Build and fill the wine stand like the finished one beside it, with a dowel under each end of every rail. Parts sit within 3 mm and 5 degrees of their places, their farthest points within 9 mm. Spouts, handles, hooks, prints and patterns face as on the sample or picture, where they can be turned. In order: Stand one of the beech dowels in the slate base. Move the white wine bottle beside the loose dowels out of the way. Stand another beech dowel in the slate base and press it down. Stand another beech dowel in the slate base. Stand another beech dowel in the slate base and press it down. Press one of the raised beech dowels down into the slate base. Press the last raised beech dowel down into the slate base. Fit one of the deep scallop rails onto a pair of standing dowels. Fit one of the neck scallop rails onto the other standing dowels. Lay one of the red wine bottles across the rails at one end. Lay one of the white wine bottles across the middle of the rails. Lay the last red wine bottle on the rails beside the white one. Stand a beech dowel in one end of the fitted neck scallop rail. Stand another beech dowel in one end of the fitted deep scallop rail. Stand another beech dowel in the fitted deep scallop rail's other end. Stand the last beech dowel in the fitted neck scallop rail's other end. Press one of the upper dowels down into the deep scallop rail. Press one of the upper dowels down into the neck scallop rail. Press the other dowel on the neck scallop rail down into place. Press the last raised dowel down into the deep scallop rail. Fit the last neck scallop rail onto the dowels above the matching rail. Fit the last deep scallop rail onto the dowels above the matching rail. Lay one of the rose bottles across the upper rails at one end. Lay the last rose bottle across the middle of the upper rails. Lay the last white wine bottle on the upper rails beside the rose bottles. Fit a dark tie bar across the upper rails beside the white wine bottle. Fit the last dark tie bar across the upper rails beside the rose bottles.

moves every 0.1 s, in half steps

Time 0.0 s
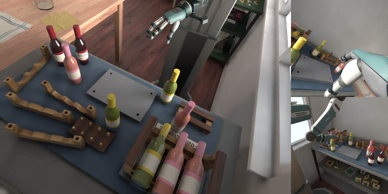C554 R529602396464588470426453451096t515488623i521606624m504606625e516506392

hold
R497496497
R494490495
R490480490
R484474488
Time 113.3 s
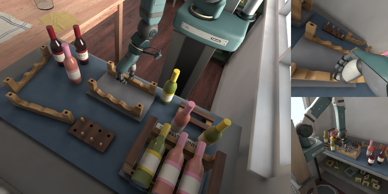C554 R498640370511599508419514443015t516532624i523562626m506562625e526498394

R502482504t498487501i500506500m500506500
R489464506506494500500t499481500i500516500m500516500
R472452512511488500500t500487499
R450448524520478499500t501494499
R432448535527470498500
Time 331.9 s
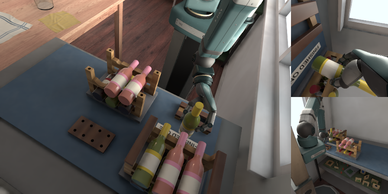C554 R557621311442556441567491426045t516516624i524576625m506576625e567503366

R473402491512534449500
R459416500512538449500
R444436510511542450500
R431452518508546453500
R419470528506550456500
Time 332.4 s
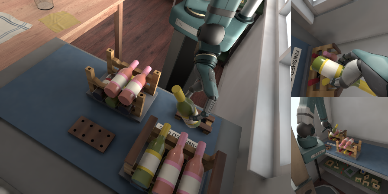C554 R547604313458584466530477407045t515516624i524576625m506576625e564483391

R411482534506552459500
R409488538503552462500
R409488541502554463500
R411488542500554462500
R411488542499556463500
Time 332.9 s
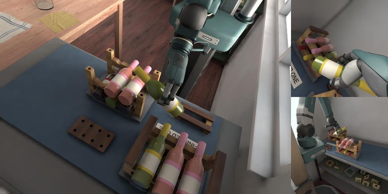C554 R526601323479596483476479405045t515516625i524576625m506576625e558479400

R411490545497556465500
R414490548496556466500
R417492551495556468500
R415492552495558468500
R418492555493558469500
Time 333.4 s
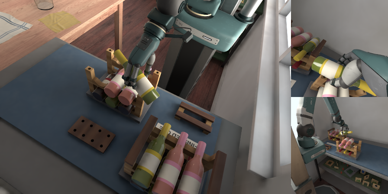C554 R506599334503599484429491430045t515516624i524576625m506576625e553478406

R421490558492558471500
R426492562492558471500
R429492565492558471500
R431496564491558472500
R436500566489558473500
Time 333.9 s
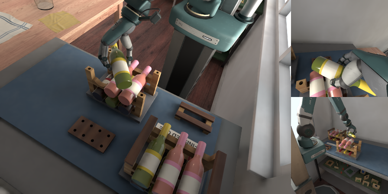C554 R489597348518594471404510475045t514516624i524576625m506576625e549478411

R444516563489558473500
R454532555489558473500
R465554544488558472500
R474570533489556471500
R484576520491548475500
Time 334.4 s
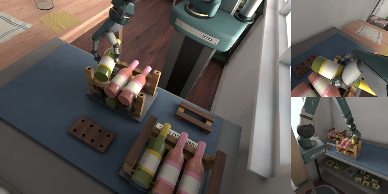C554 R479607359521585452409535522045t514516624i524576625m506576625e539482409

R492572512492540479500
R499556507494528486500
R499536504497518492500
R499516504498508496500
Ri498485497m500487496
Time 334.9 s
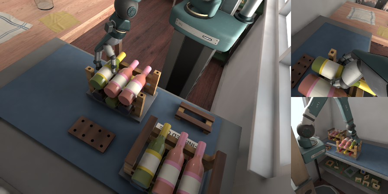C554 R478620360518580443421546540045t514516624i524576625m506576625e530488404

hold
R500496500500500500500
R500498500
R501500501497502503500
R503502503496502504500
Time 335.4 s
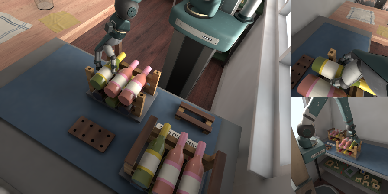C554 R478620361517580442421546541045t514516624i523576625m506576625e529488404

R503502503496502504500
R501504501496502504500
R501506501496502504500t504530492
R501508501
hold
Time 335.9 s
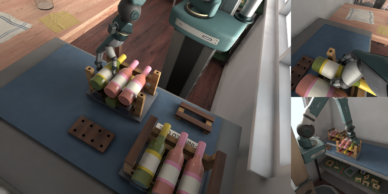C554 R479622361514579440420545541045t515516624i523576625m506576625e528489403

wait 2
R500500500t501515498i499492499m500493499
Rt499500500i500499500m500499500
Rt500498500i500502500m500502500
Rt500497500i500504500m500504500
Rt501494500i500508500m500507500
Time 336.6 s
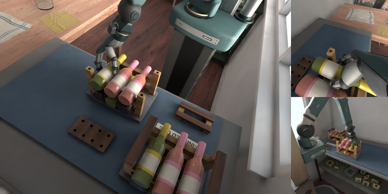C554 R478622361514579440420545541052t514512624i523579625m506579625e528490403

Ri500505500
Rt501497500m500503500
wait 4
Rt499498500
hold
hold
Rt499497500
hold
hold
R499492507
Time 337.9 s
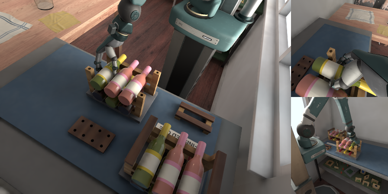C554 R479622361514579440420545541058t515511624i523584625m506583625e528489403

R496482516500502500500t499496500
R495472523500506500500t500498500
R494468527500506500500t500501500
R495472526500506500500
R496478519
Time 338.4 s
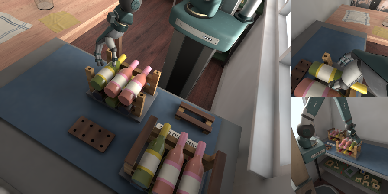C554 R478615366511579440422545544059t515509624i523584625m506583625e533485408

R497488509500502500500t500501500
hold
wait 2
Rt500498500i499503500m500495498
Rt500492501i497511501m499481489
Rt500484500i494518500m499463468
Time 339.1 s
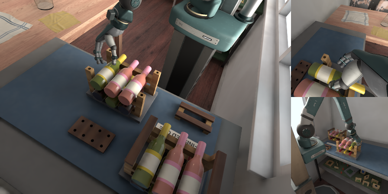C554 R477614367511579440422545544060t515507625i522588626m506576622e534484409

Rt501481499i494515499m500467460
Ri495511497m501481462
Rt500493498
hold
Rm500500497
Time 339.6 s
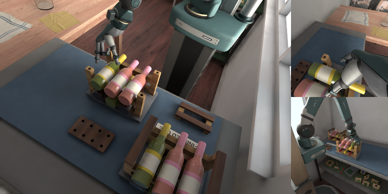C554 R477614367511579440422545544070t515489623i516603625m506543576e534484409

hold
R500498500t500508502i499494501
R500486500500498500500t500517502i499487501
R503472500501494501500t500516501
R520460491504486501500t500511500
R542456479507474504500t500509499i500493499
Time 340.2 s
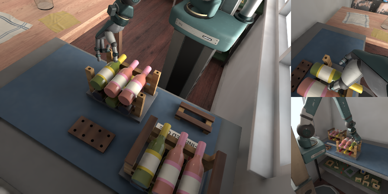C554 R479609366513580441420543541047t515505625i515590626m506544574e538482411

R568466465510462504500t500512500i500490500
R589482455510454504500t500512500i500489500
R602496447510450504500t500511500i500489500
R606504446509448505500t500499500i500499500
R607508444509448505500t501505499i501493499m500500498
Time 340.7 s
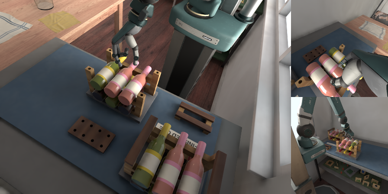C554 R500605357529585457408537511027t515518624i515577626m506544574e549478412

R607510444509446505500t500502500i500495500m501500500
R609510443507446507500i500495500m500500501
R611510443507444507500t500502500i500497500m500500501
R611510443506444505500t500509498i501491498m500500498
R611510443506444505500t500501500i500499500m499500500
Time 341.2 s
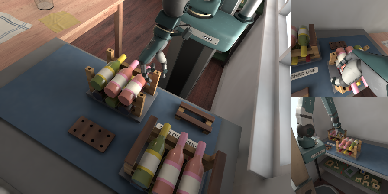C554 R527608345539590480411532468020t515522624i515570625m506544574e556477407

R613510441504442507500i500502500m500500501
R614510443504442507500m500500501
R614516445504444507500
R613526447504444507500
R606544451502450507500
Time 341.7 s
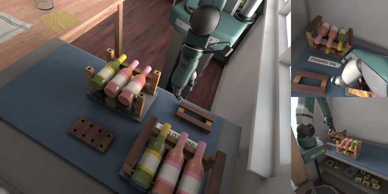C554 R553612333536593504434529430021t515521624i515572625m506543574e562480397

R596562456502456507500
R575582466502466504500
R553598476500476503500
R532596486499488501500
R514584494
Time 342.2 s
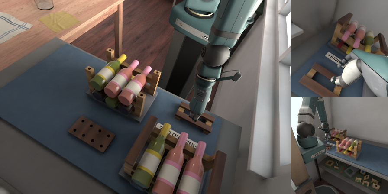C554 R569632325530594515454528415021t515521624i515572625m506543574e566493376

R506564500
R501544501
R500522500
R500508500500500500500
hold
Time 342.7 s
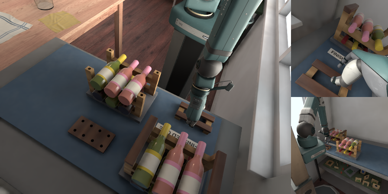C554 R570642325530594515455528415021t515521624i515572625m506543574e566500368

hold
R503510503
R507522507500498500500
R510528507
R509526505500498500500
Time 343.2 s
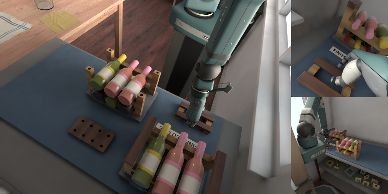C554 R571646326530594515456528415021t515521624i515572625m506543574e566503365

R503516503
hold
R500500500
hold
Rt500506500i500496500
hold
